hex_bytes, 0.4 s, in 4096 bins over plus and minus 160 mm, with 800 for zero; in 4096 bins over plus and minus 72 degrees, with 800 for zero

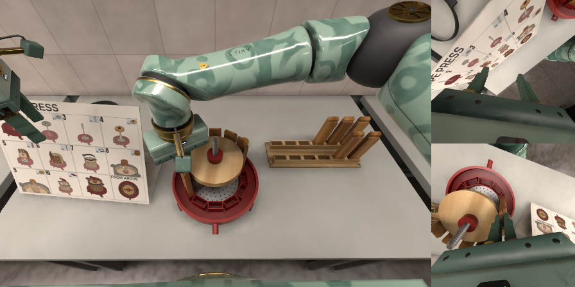R -73 377 231, -1 100 -1, -87 -1 -50, 7. L -378 295 278, 1 100 0, 53 -1 -85, 61. Base. Head -1 52. Camera 1434, 0 79 62, 100 0 0

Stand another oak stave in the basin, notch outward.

8007FF860800800800FFF80080080080080080072F800800800800800
